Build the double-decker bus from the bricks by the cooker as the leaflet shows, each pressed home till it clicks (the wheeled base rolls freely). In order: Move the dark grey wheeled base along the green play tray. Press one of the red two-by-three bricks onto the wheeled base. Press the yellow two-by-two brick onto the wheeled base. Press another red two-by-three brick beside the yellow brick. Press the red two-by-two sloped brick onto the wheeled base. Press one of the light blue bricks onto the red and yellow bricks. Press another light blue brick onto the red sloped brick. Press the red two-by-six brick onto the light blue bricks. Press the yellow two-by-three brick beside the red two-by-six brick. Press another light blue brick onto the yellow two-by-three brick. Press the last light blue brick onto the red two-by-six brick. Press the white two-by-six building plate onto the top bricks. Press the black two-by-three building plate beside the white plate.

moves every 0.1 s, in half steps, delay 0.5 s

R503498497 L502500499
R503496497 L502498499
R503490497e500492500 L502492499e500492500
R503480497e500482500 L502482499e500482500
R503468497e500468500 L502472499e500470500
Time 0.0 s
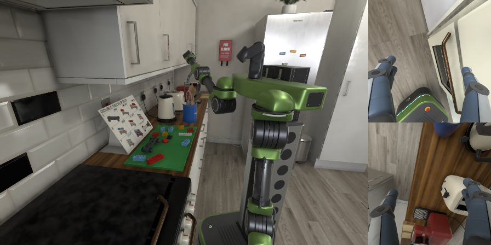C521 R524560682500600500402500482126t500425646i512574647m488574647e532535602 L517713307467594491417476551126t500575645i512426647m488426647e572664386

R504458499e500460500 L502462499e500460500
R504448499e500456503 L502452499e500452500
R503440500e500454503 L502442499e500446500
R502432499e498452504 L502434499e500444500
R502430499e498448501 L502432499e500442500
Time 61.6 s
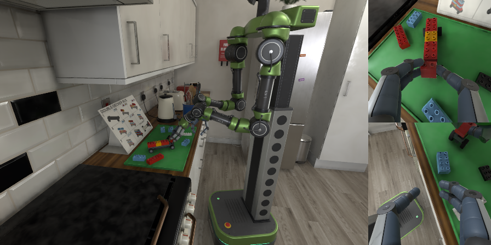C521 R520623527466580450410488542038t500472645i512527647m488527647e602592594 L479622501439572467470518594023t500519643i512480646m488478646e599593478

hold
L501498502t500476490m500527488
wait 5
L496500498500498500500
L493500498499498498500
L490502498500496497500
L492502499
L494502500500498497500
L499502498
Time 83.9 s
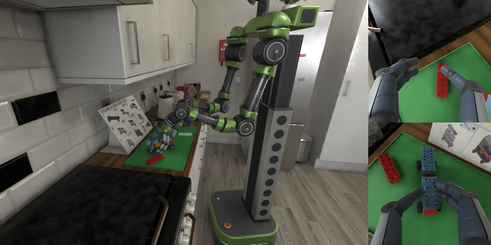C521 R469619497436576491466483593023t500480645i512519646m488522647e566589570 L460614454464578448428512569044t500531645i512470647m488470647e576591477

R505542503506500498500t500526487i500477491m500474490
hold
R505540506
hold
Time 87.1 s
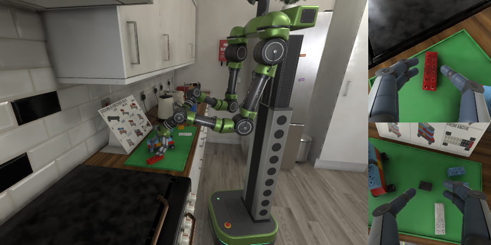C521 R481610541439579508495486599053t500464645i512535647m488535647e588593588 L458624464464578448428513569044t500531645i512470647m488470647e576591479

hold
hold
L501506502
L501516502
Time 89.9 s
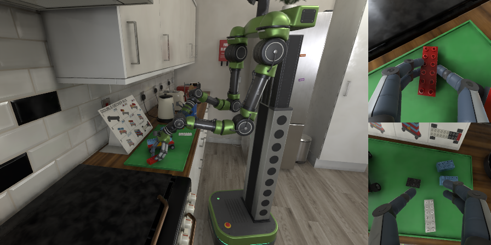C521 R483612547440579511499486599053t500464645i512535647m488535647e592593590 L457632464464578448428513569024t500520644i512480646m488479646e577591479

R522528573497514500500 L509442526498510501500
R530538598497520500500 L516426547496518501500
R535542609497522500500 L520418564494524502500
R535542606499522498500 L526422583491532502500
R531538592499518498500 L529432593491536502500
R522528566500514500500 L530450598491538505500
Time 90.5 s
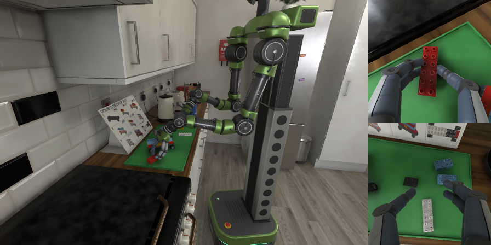C521 R485614553441579513503486599053t500464645i512535647m488535647e596593591 L458627466463578449430513571024t500520644i512480646m488479646e577591479

R513518544500510500500 L528466594493538504500
R508510522 L526486583493534504500
L521498568494528502500
L515508548497520503500
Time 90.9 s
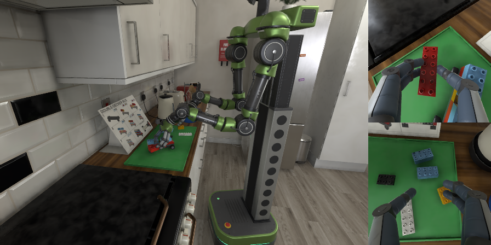C521 R489621569443580518514488598053t500464645i512535647m488535647e608591592 L461616476455575452440514579024t500520644i512480646m488479646e580592480

L510510531
L506508513498506501500
hold
hold
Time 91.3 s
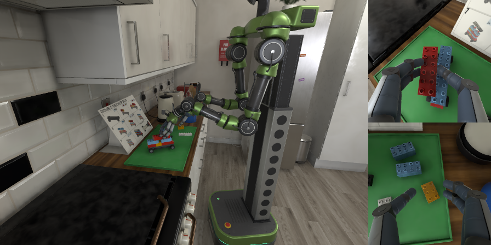C521 R492624576444580520519488598053t500464645i512535647m488535647e611590591 L465610492444572459458518589024t500520644i512480646m488479646e584592481

L503500500
Lm500525489
hold
hold
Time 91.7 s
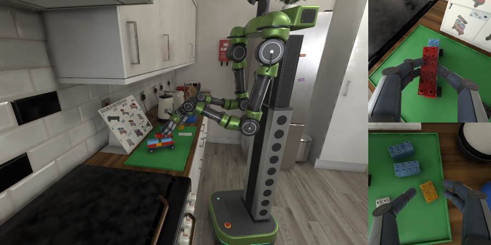C521 R492624576444580521519488597053t500464645i512535647m488535647e611590591 L466612497441571462464519591024t500520644i512480646m488479646e586592481

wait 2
L502500499503500497500
L499502498506502495500
L497502497506502492500
L497504497506502492500
hold
L502502499
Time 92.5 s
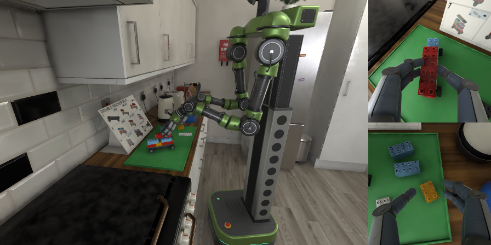C521 R492624576444580521519488597053t500464645i512535647m488535647e611590591 L466612497440571462464519591023t500520644i512481646m488479646e586593481

L503502500
L503506500
L503508500
L502512499
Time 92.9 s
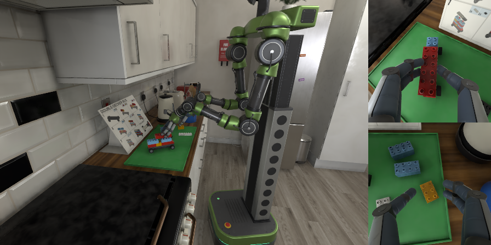C521 R492624576444580521519488597053t500464645i512535647m488535647e611590591 L466613497443575465466517592023t500520644i512481646m488479646e584592481

L501516502499500498500
L501524502495500497500
L503532503493500495500
L501540502492500494500t500475489
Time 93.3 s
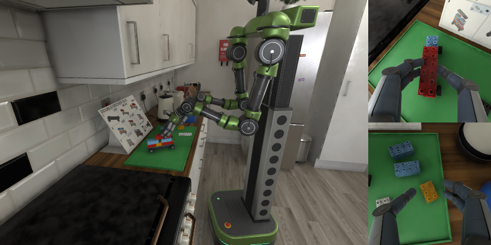C521 R492624576444580521519488597053t500464645i512535647m488535647e611590591 L466614497444575466466517593023t500520644i512481646m488479646e584592481

L501546502492500494500t500474488i500523491m500524492
R497500500 L503552500492500494500
hold
L503548497
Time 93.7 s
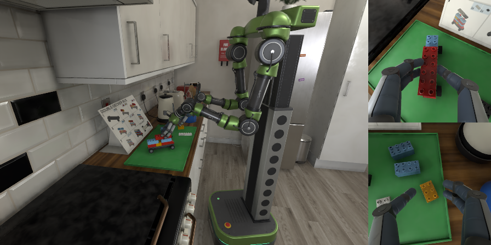C521 R492624576444580521519488597053t500464645i512535647m488535647e611590591 L465614497443574464466518592024t500520644i512480646m488479646e584592481

hold
hold
hold
L503544495
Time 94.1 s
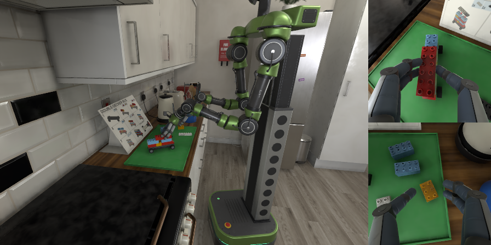C521 R492624576444580521519488597053t500464645i512535647m488535647e611590591 L465616498443572461466523591023t500517642i512477646m488476647e583592482

hold
hold
hold
hold
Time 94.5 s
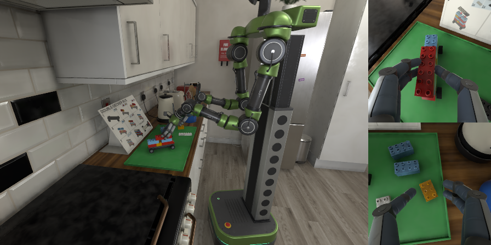C521 R492624576444580521519488597053t500464645i512535647m488535647e611590591 L465616498443571460465524591023t500516642i512476646m488476647e583592482

hold
R496510498t500502500i500498500m500498500 L504522492510502494500t500488495i500516496m500515495
R496518498t500505499i500495499m500496499 L504502492517502496500t500499500i500502500m500502500
R497534500t500502500i500498500m500498500 L502498490517500499500t500501500i500499500m500499500
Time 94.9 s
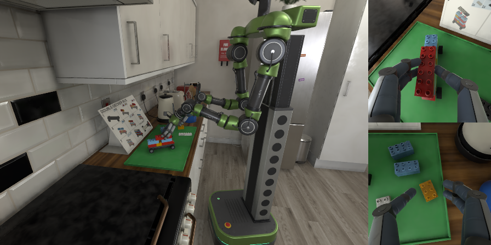C521 R492624576444580521519488597053t500464645i512535647m488535647e611590591 L465616498443571459465524591023t500516642i512476646m488476647e583592482

R497540500i500501500m500501500 Lt500501500i500497501m500497500
R502538499t500499501i500502500m500501500 L500500494506500500500t500502500i500496501m500496500
R504526499t500504500i500496500m500496500 L505496496t500499499i500499500m500499500
R506516500t500512500i500488500m500488500 L507486499t500510501i500492500m500493500
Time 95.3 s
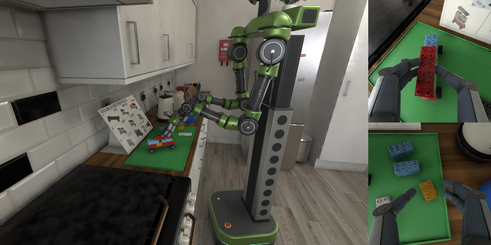C521 R492625576444580521519488597050t500466645i512533647m488533647e611590591 L466616498443573462466521592025t500518642i512476646m488475647e584592482

Rt500512500i500488500m500488500 L510476499500502500500t500518502i500489500m500491500
Rt500511500i500488500m500488500 L523458499503508500500t500519502i500492500
Rt500507497i500494498m500494498 L541444499506516500500t500510501
Rt500517493i500488496m500486495 L572444499508528501500t500502501
